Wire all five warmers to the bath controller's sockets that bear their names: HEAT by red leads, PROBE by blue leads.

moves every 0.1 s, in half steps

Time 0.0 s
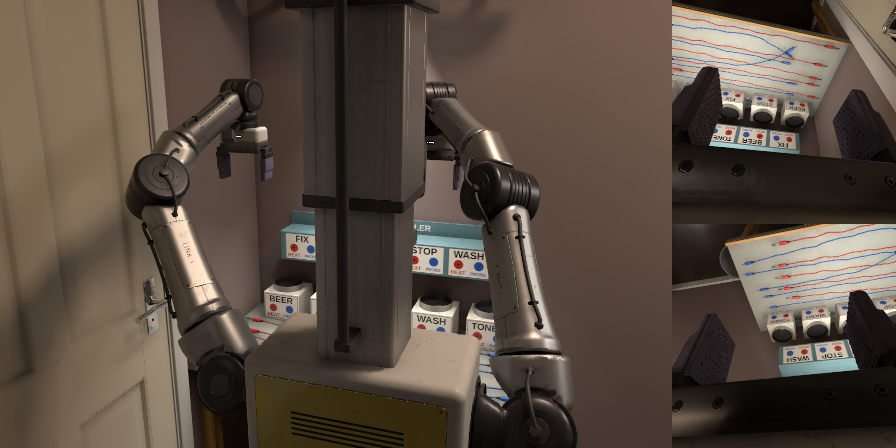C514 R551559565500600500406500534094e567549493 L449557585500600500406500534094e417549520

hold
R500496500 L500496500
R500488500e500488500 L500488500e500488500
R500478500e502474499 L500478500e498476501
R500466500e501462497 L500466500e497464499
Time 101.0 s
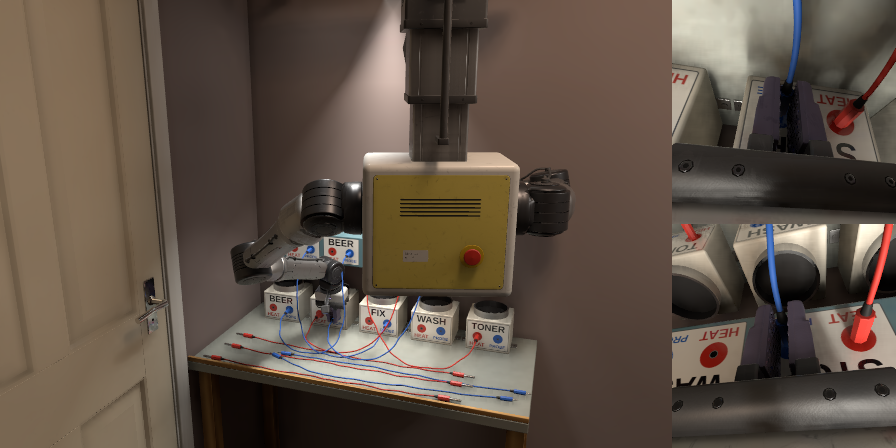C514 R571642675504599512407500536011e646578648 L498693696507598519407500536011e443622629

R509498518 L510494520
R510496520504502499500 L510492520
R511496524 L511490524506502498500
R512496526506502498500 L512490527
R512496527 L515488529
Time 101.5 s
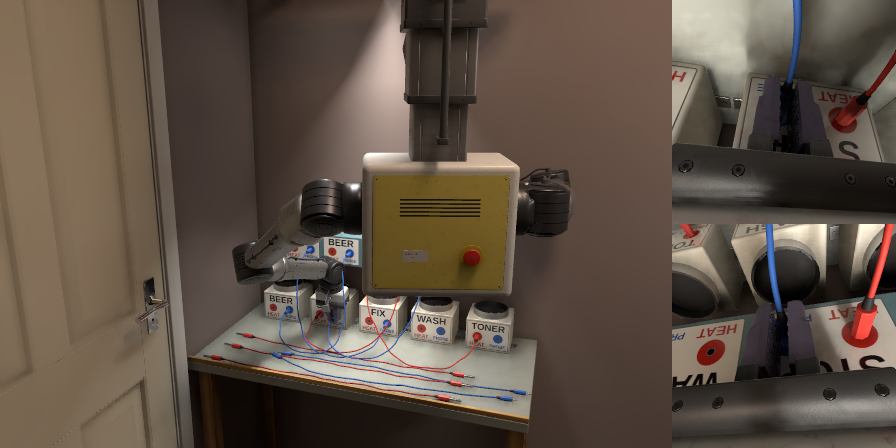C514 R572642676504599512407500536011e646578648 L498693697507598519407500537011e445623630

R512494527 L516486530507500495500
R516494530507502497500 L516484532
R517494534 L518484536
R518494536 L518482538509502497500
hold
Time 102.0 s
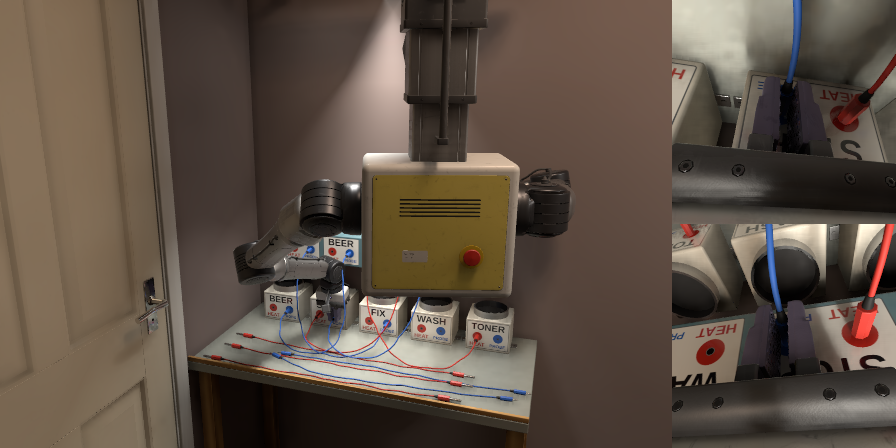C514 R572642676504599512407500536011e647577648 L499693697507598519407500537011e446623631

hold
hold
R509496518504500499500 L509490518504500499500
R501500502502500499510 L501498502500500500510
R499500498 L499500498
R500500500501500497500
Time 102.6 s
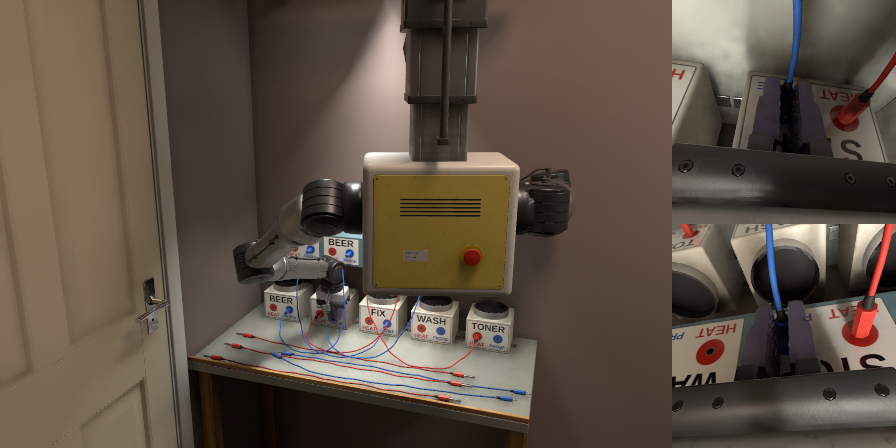C514 R572642676504599512407499536011e647578648 L499693697507598519407500537011e444623630

hold
R497500499500500500500 L496498501
R498492494 L496492495
R495482487 L494482483
R491466476 L486470463
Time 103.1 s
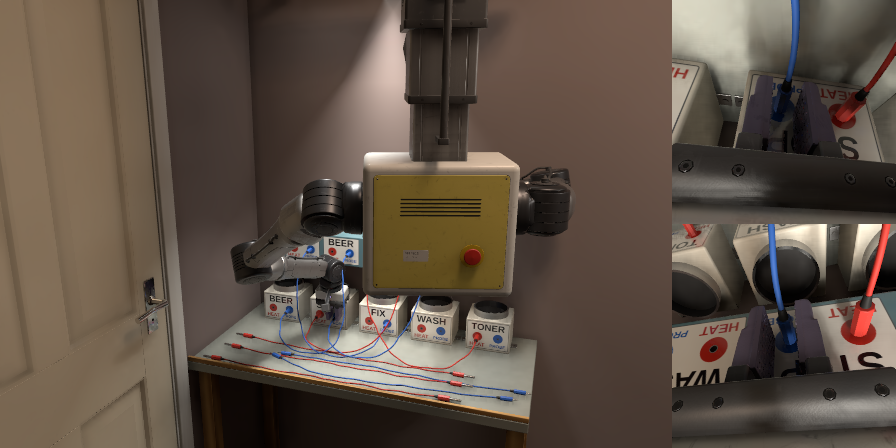C514 R572640675504599512407500536021e646577648 L498692696507598519407500537021e442622629

R489456464500504500500e501470502 L476458443e444472470
R493460453500512500500 L467450418
R500472449500522500500 L462446403
R513496448500534500500 L459446389
R522516451498546501500 L455448386
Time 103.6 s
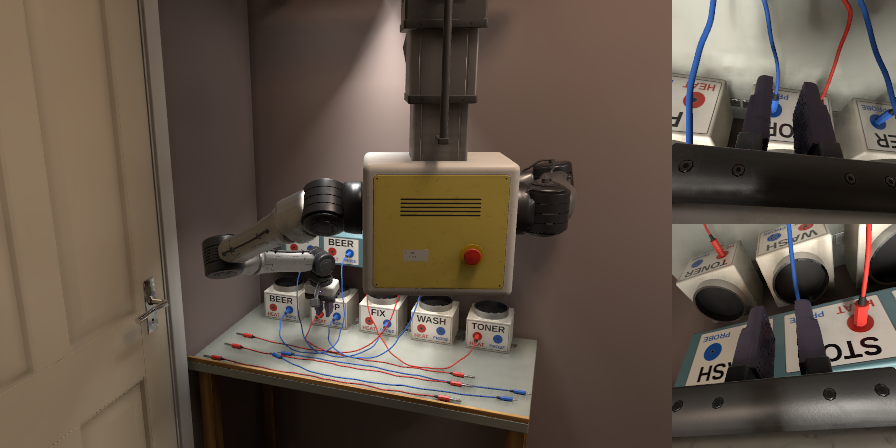C514 R570632664506599512411500546021e648573647 L491680677507598520407499537021e424613616

R530532455498552501500 L455452395500496500500
R531536457500552500500 L454460411498490501500
R533538456499552498500 L448478440498478501500
R532540454499554498500 L444496470499464498500
R532548454500554500500 L438514500499452498500
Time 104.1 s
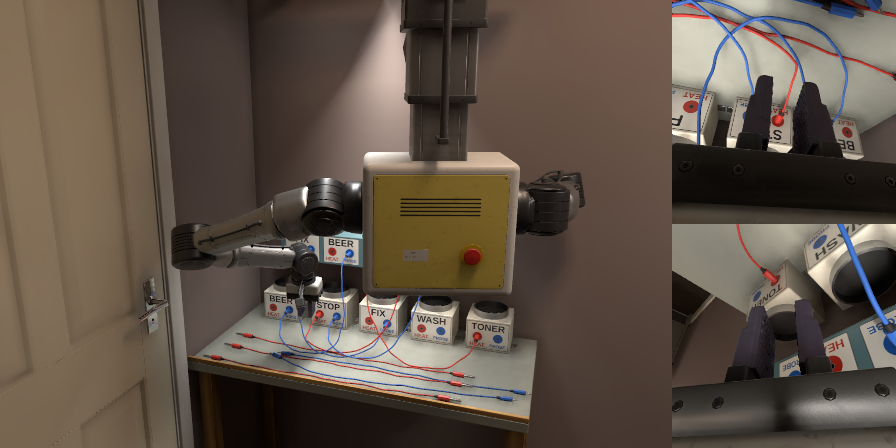C514 R579641651511599507446500584021e654581644 L476671655504598521402500522021e411602600

R530556455500552500500 L437524519500446500500
R531570457500552500500e524548478 L436530528500442500500
R531582457500554500500 L437530530500440500500e500500500
R530588455500554500500 L434530529500440500500
R532592454500554500500 L434528529500440500500
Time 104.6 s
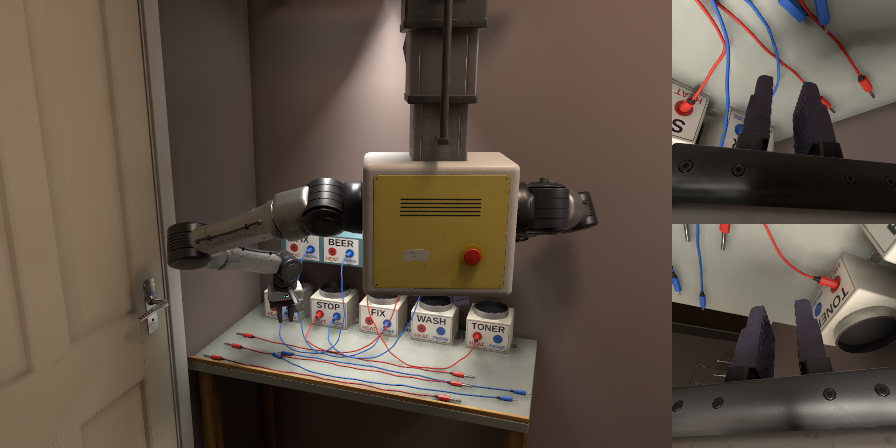C514 R587660639512599501491500600021e661595637 L460678662494598520405500470021e410601598

R532594454500552500500 L435530526500442500500
R528592455500552500500 L437530526500442500500
R515586465500546500500 L436530528501440502500
R500576477500538500500 L436528528501442502500
R479560495500526500500 L441526526500446500500
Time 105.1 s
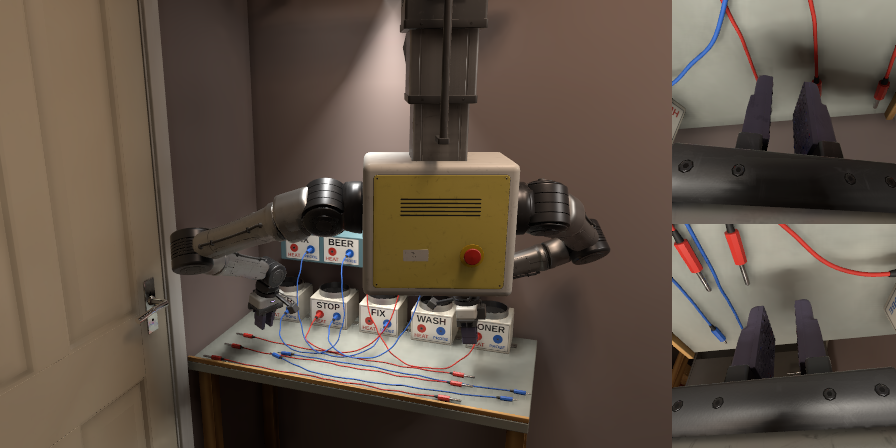C514 R592683629512599496534500594021e664611627 L443686669484598514434500425021e412605599

R465544509501514502500 L448524521500452500500
R463526514 L461518517500464500500
R472514510500502500500 L476510509500476500500
R485506506 L489506504
R494502502 L496502501501496502500
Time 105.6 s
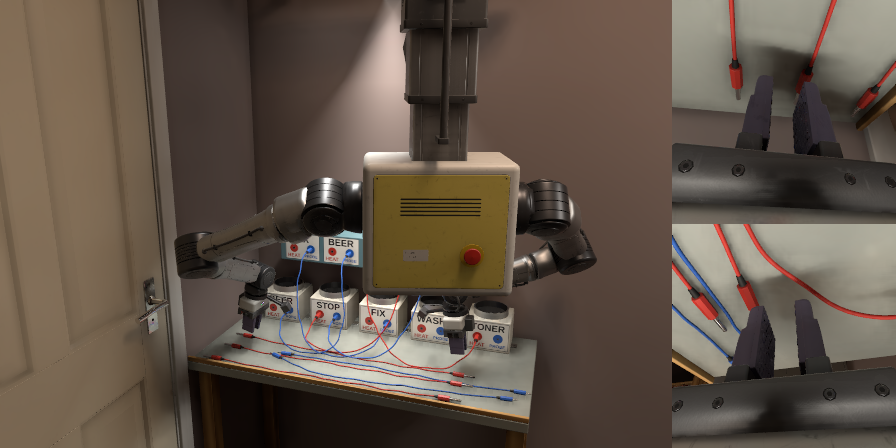C514 R585690631511599495540500592021e657617628 L434690672481598508458500409021e414608601

hold
hold
R498506494 L497506510
R494516485e492508501 L496514523
R490528474 L496524540
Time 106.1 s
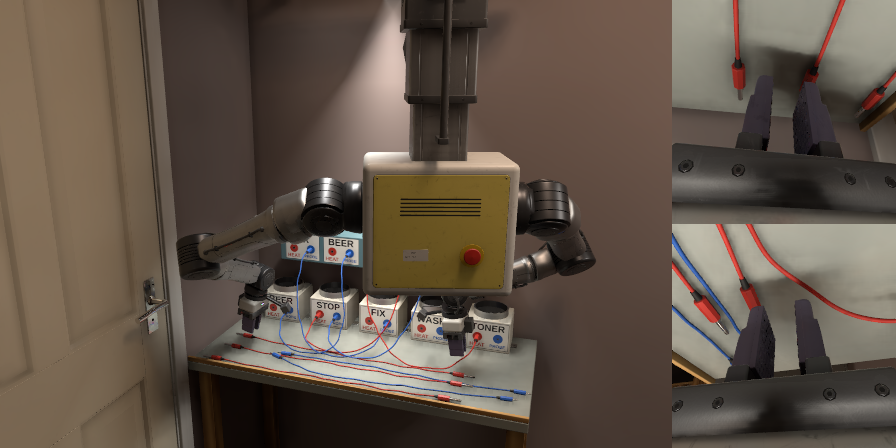C514 R584692630511599495540500592021e656618628 L433691674481598508458500409021e415610602

R488534468502500499500 L493532550e531526537
R487538466 L492536552500502500500e537528542
R490536472 L492536548e537526537
R494530483 L497532531
R497526493 L498528518502500499500
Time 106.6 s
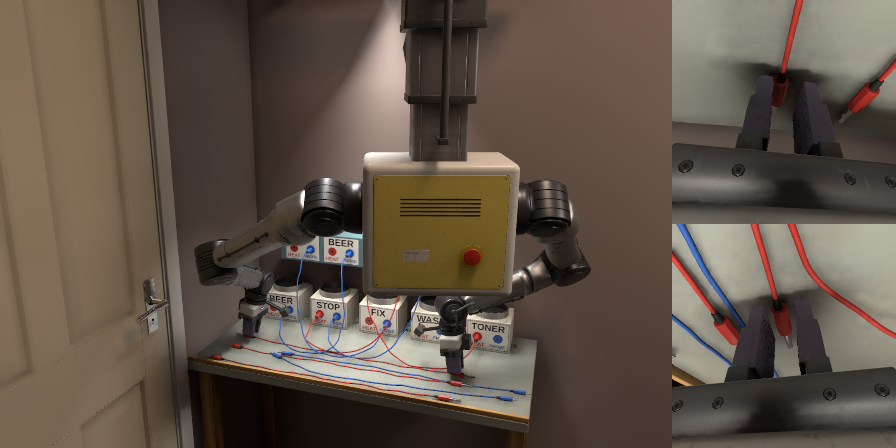C514 R581700623512599495540499592021e652625626 L432699686481598508457500409021e424617612

R499518498 L498522505
R500512500 L500514500
R500506500 L500506500
hold
hold
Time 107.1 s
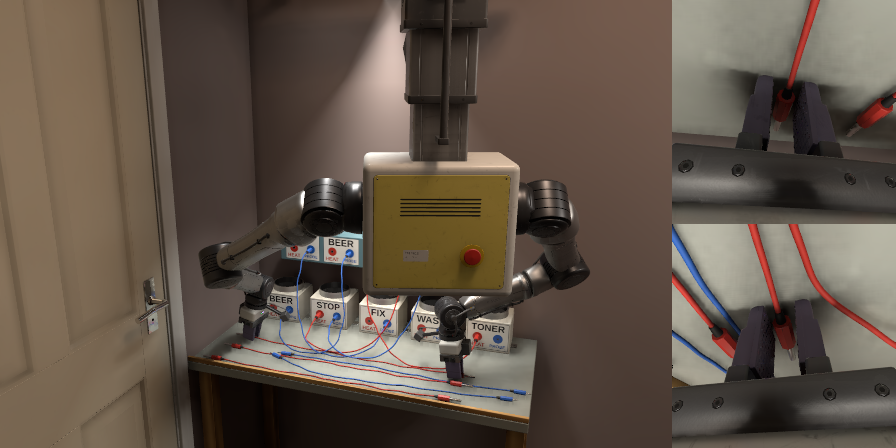C514 R581704623512599496540499592021e651626625 L432703687481598509457500409021e426619613

R500500500500498500479 L500500500500500500479
hold
hold
hold
hold
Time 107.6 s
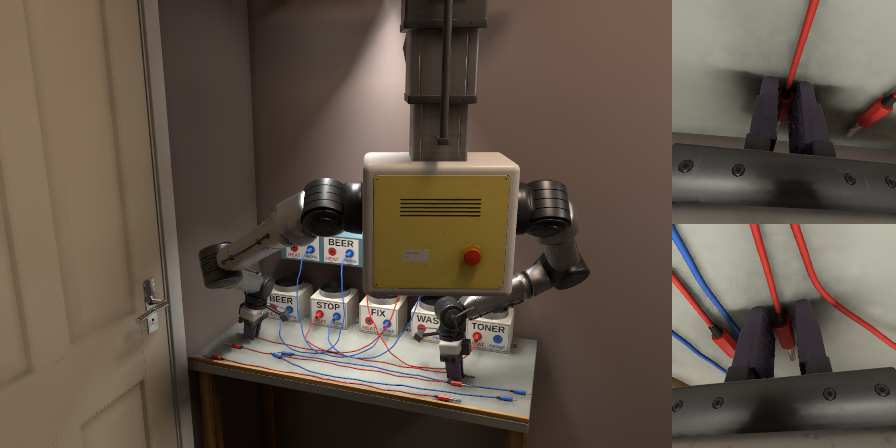C514 R581704623512599496539499592021e651626625 L432703687481598509457500409013e426619613

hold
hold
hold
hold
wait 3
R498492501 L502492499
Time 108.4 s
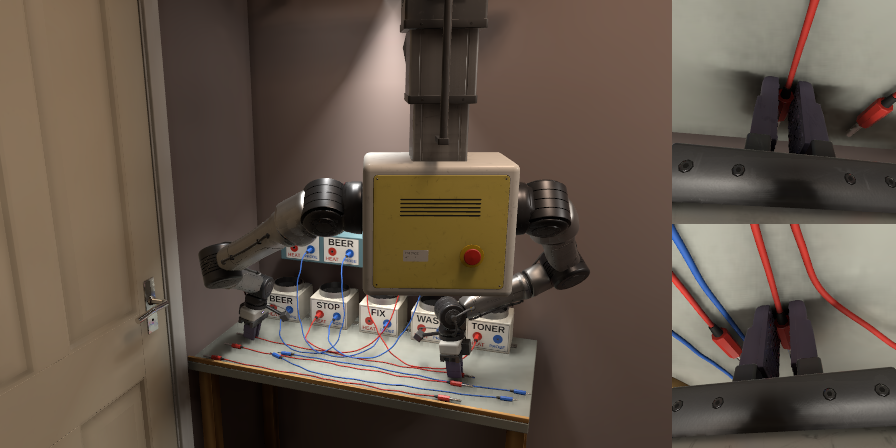C514 R581704623512599496539499592013e651626625 L432703687481598509457500409013e426619613

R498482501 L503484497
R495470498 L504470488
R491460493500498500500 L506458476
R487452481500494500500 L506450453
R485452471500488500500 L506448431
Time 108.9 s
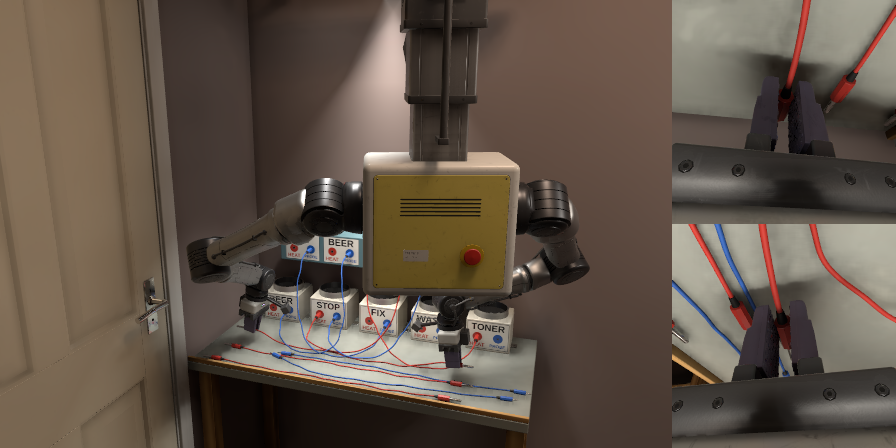C514 R580696621512599496538499593013e652624627 L433695682481598509457501410013e419613608

R484454463500480500500 L507450410500502500500
R486456463500474500500 L512452401498508501500
R495452474500468500500 L536456408497516499500
R502450489497462499500 L561462422499526498500
R514448503497456499500e501450532 L590466437499536498500
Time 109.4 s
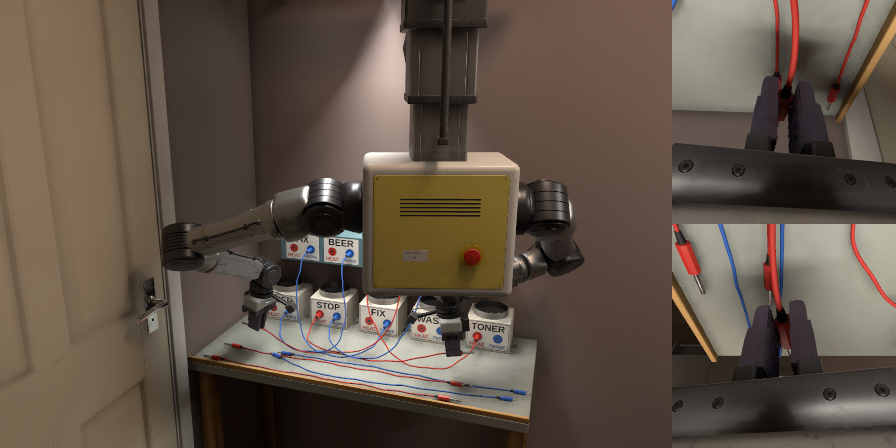C514 R578682614512599499509500600013e650619632 L442682657483598512445501417013e408600594

R518446515500450500500 L605468444498544501500
R520444520500448500500 L613470449498548501500e503506507
R520444520500450500500 L616470450499550498500
R518444519499450498500 L615470453499548498500
R518446521499450498500 L615472455500548500500
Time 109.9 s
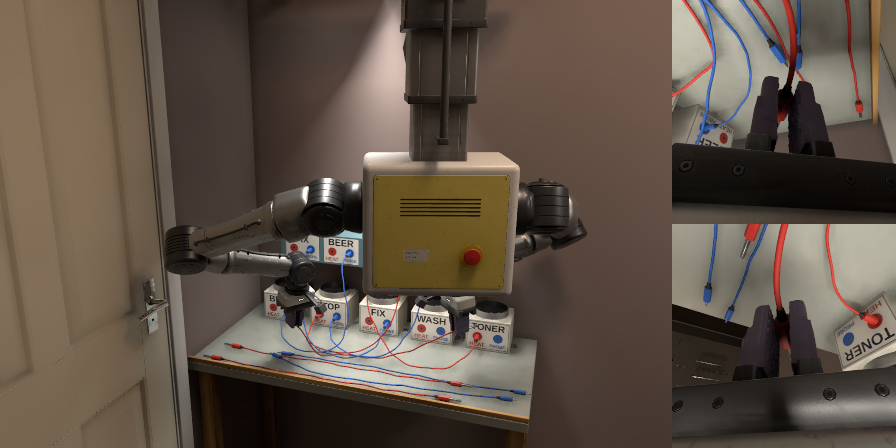C514 R582667619512599505463500593013e653603639 L472673644489598518415500448013e409602595

R517448528500452500500 L619478458500546500500
R515452535500456500500 L620484462500546500500
R510454543500458500500 L622492467498544501500e561570554
R506456549500460500500 L624498471498544501500e574572560
R504458552500462500500 L627502474500544500500e586574560
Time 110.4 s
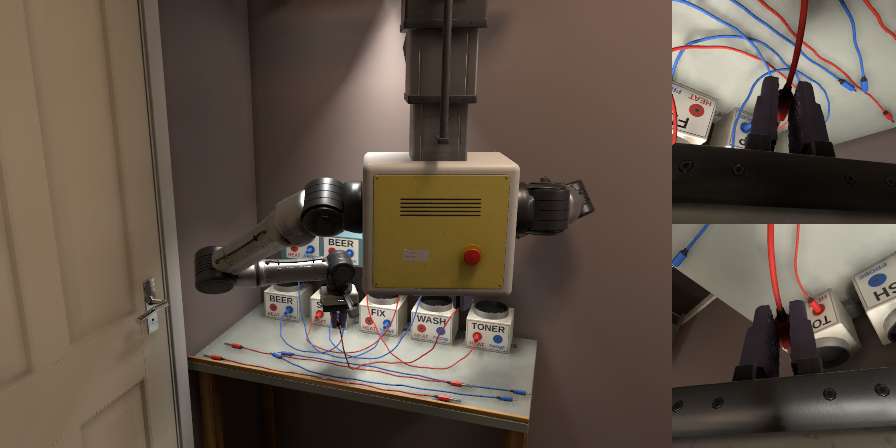C514 R585655629509599509430500572013e657586641 L504671635497598521401500486013e423619607

R506460551500464500500 L627504474499544498500e594572557
R504460552500464500500 L626504472499544498500e602564556
R504460552500464500500 L625502475500542500500e608556554
R502460552500464500500 L621504481500540500500e610544549
R504464550500468500500 L614508490500536500500e606534544
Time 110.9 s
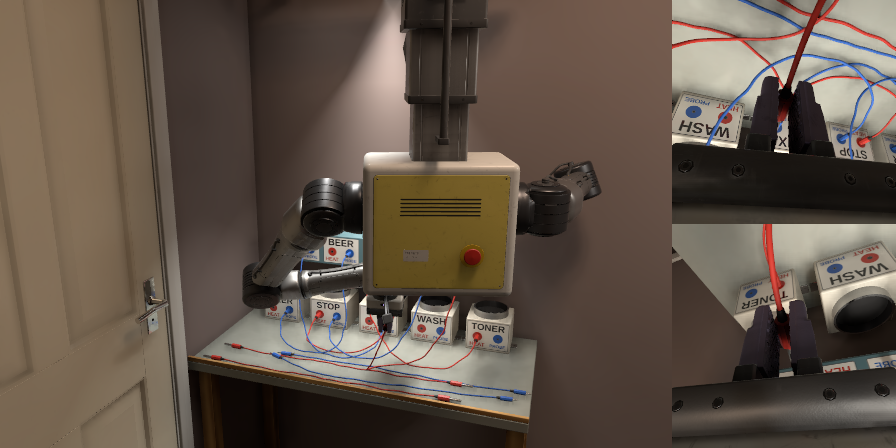C514 R586644643506599511411500546013e661573640 L536672629505598520403500524013e450635621

R502474544500476500500 L595518509500528500500e588522535
R501484538500484500500 L578528531499518498500e568510528
R499492537 L558540553499510498500
R499498532500496500500 L545546569
R499502530 L539550575
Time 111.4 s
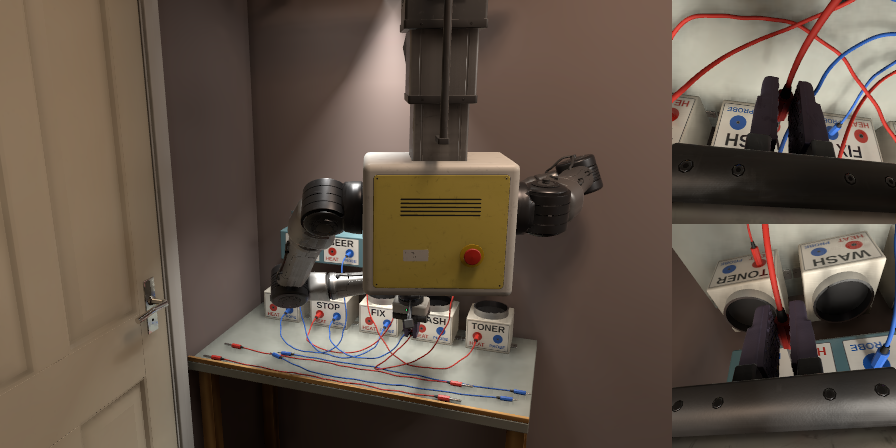C514 R587641652505599511407500536013e661568640 L553680638507598519407500536013e468638628

R499504530 L537550576
R498504529 L533548577
R499502526 L528544575
R498500522 L516536565e528492517
R498500518 L504526552
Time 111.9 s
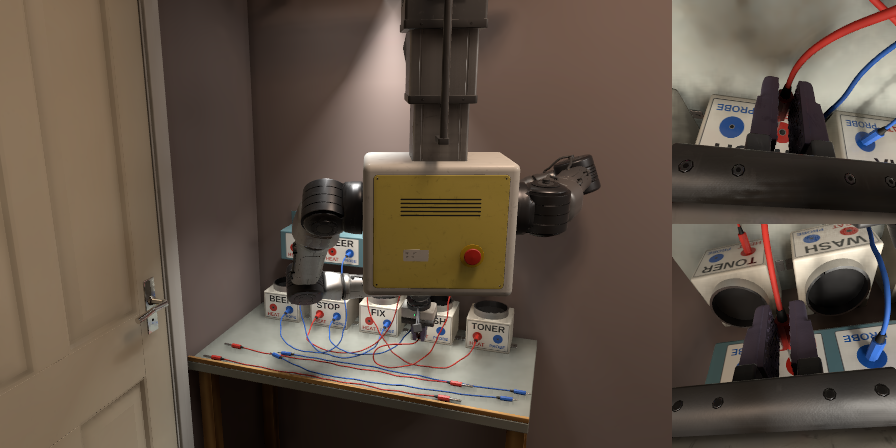C514 R586642659504599511407500536013e660569641 L561692658507598519407500536013e478638632

R498500511 L494516536
R500500506 L492510520
L495504508
hold
hold
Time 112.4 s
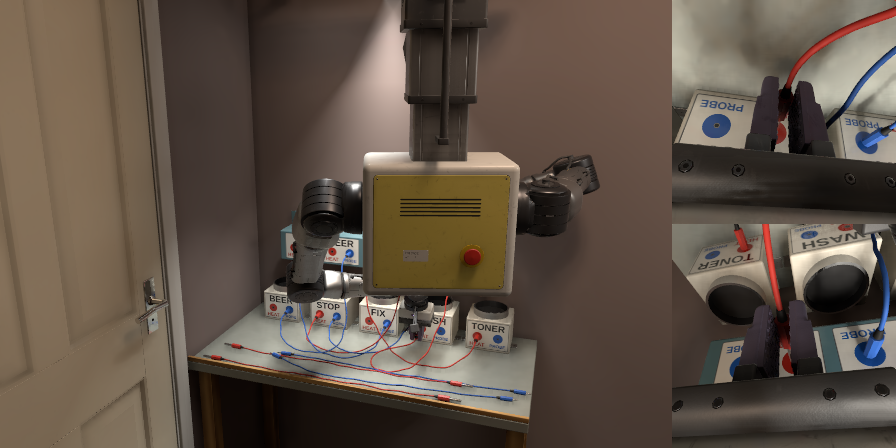C514 R586642660504599512407500536013e660569641 L560694662508598519407500536013e478637633

hold
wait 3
R501500502496500501500
R500500506491500503500
R501500508489500504500
R501500508491500503500
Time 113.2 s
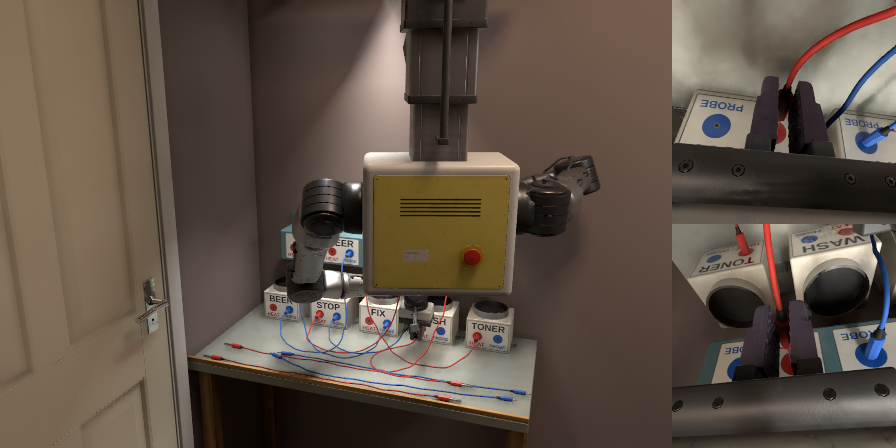C514 R586642661503600507407500536013e660569641 L560694662508598519407500536013e478637633

R503500507
R503500509
R503500509
R504500511
R501500502
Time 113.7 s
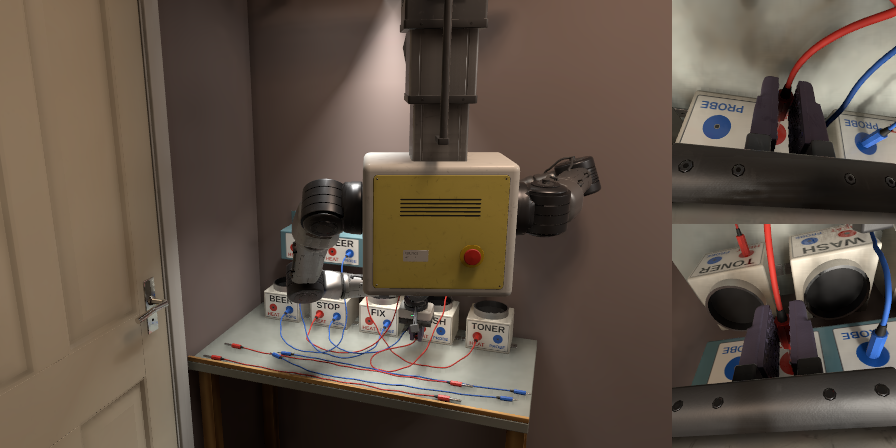C514 R587642662502600504407500536013e661569640 L560694662508598519407500536013e478637633

hold
R500500500500500500500
hold
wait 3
R499498498
R499496496
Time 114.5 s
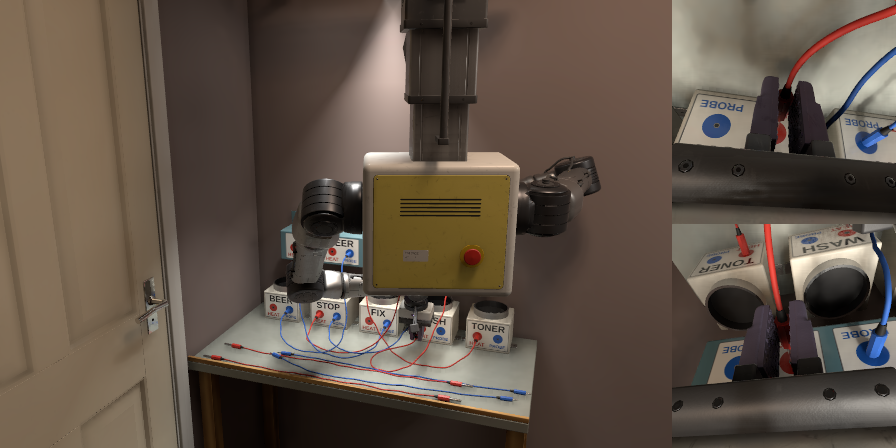C514 R587642662502600504407500536013e661569641 L560694662508598519407500536013e478637633

R499496496
hold
hold
hold
R501498502
R502498506
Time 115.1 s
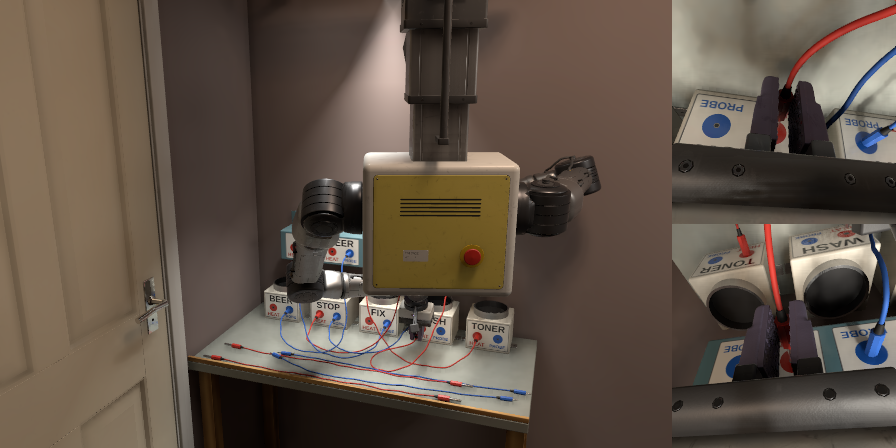C514 R587641662502600504407500536013e661569640 L560694662508598519407500536013e478637633

R503498507
R503500509
R505500513
R501498502500500500500
R498498494
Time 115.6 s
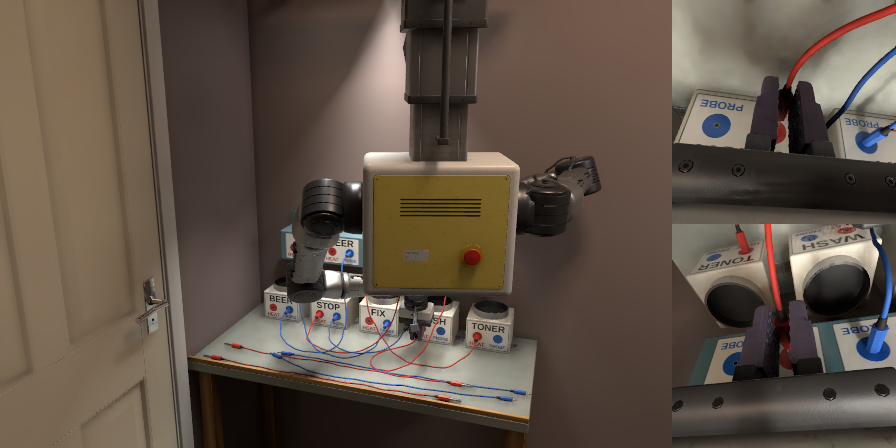C514 R587641664502600503407500536013e661569640 L560694662508598519407500536013e478637633

hold
hold
hold
hold
R499500496501502502500
R497502493
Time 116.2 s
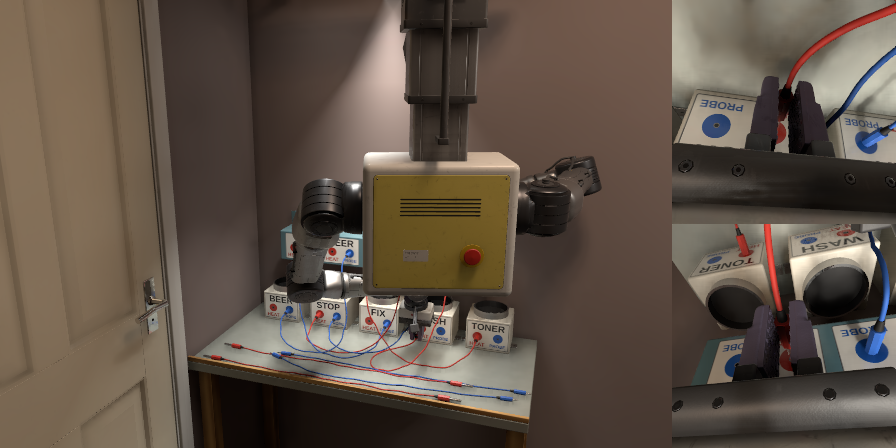C514 R587641662501600504407499536013e661569640 L560694662508598519407500536013e478637633

R498506494
R499510498502500499500
R500508500
hold
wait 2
R501500502
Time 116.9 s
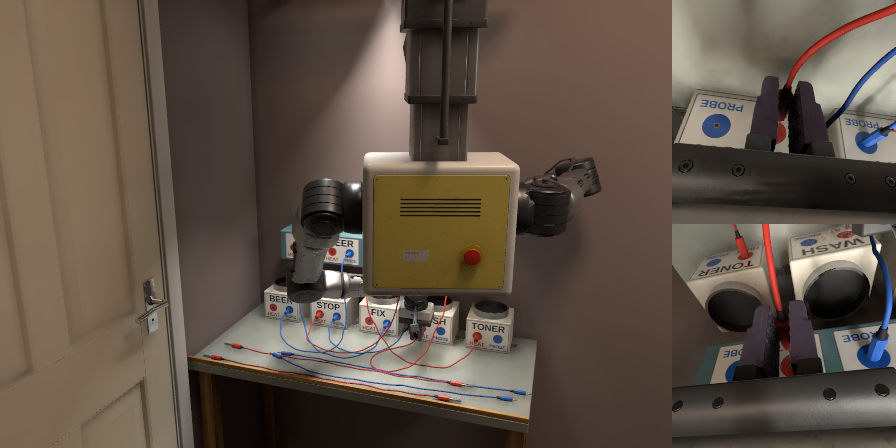C514 R587643662501600505407499537013e661570640 L560694662508598519407500536013e478637633

R501500504497498499500
R503500507
R504500511
R506500515
R501500502
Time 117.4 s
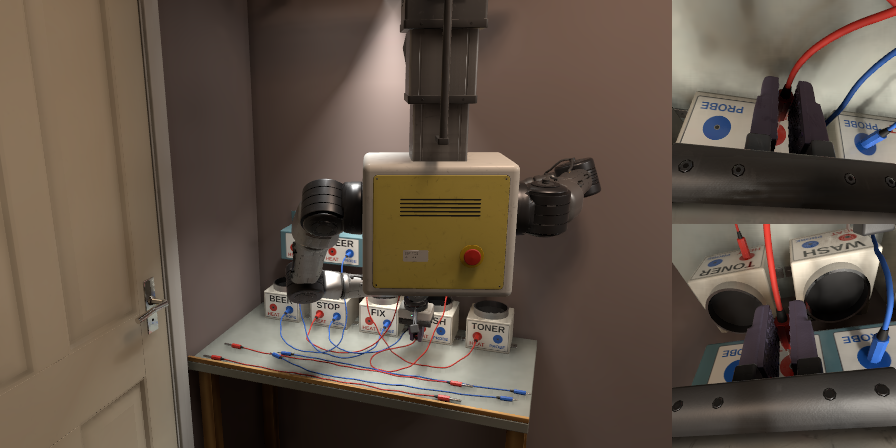C514 R587643662501600503407500536013e661570640 L560694661507598519407500536013e478637633

hold
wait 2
R501500502
hold
R500498500
R499494496
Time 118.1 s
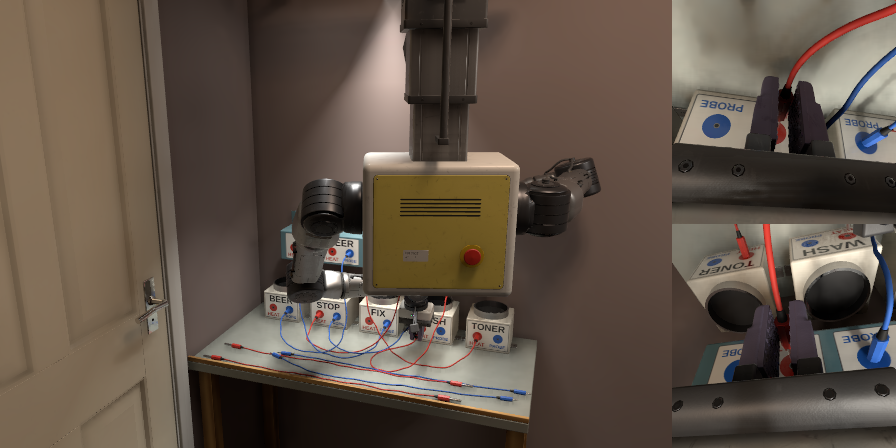C514 R587643662502600503407500536013e661570640 L560694662508598519407500536013e478637633

R499490496
R500488500502500499500
R501488502
hold
hold
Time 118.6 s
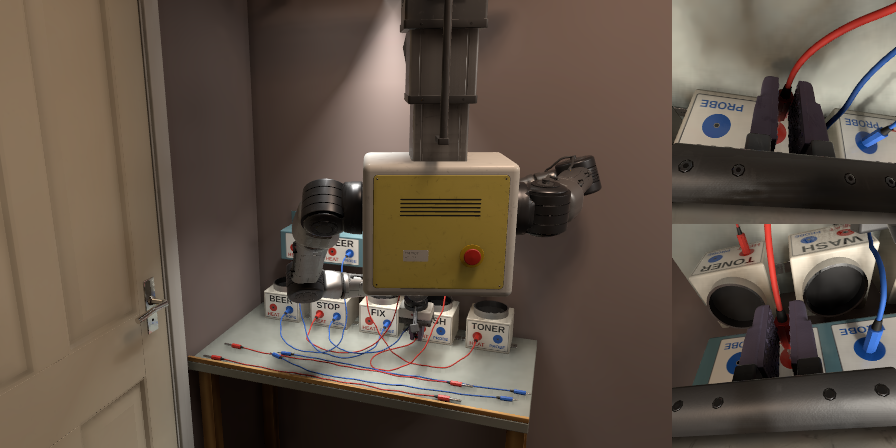C514 R587640662502600505407500536013e661569640 L560694662508598519407500536013e478637633

hold
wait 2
R501500504
R502500506499500503500
R503500509
R507500512
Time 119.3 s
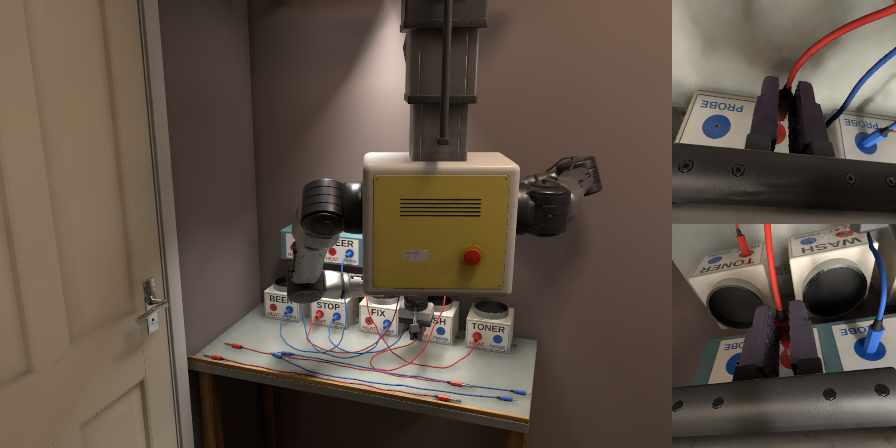C514 R587640662501600503407499536013e661569640 L560694662508598519407500536013e478637633

R501498502500500500500
hold
hold
hold
R501500502502500499500
